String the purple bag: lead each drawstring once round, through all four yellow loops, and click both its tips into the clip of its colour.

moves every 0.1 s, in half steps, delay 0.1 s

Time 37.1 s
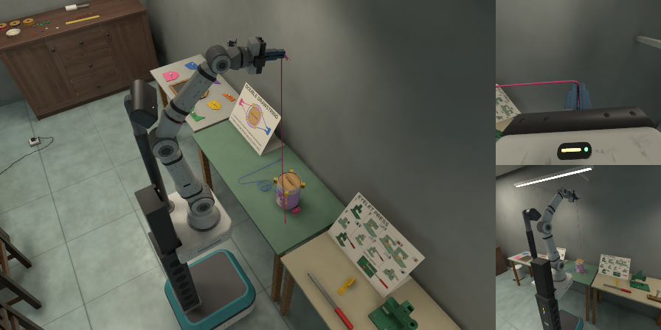C549 R531668525592515537514401505003e422731482

hold
hold
hold
hold
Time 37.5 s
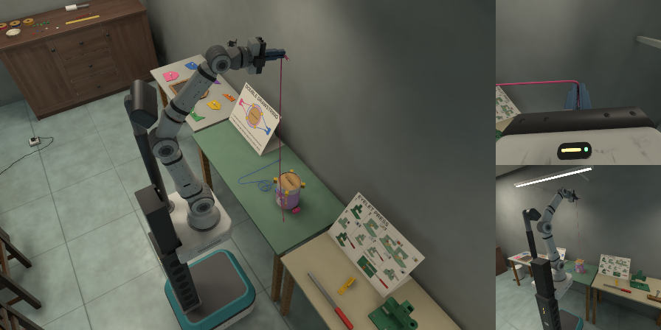C549 R531668525592515537514401505003e422731482

hold
hold
hold
hold
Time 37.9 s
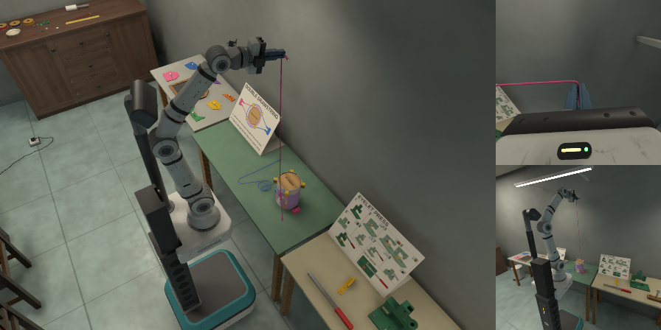C549 R531668525592515537514401505003e422731482

hold
hold
hold
hold
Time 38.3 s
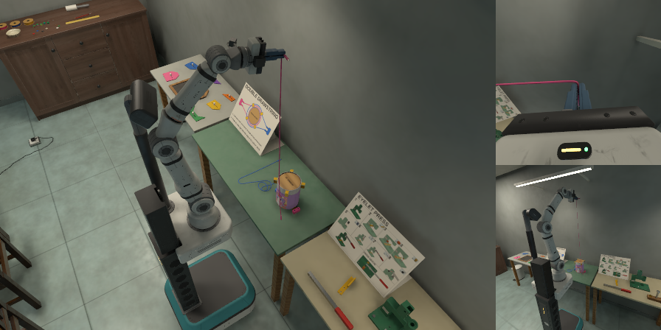C549 R531668525592515537514401505003e422731482

hold
hold
hold
hold
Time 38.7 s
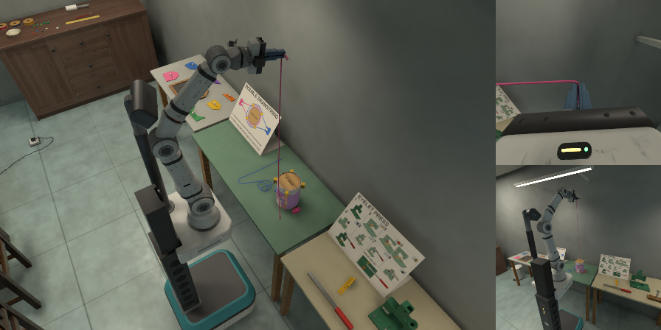C549 R531668525592515537514401505003e422731482

hold
hold
hold
hold
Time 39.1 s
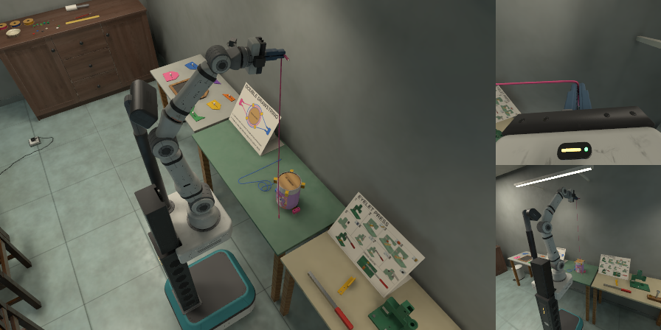C549 R531668525592515537514401505003e422731482

hold
hold
hold
hold
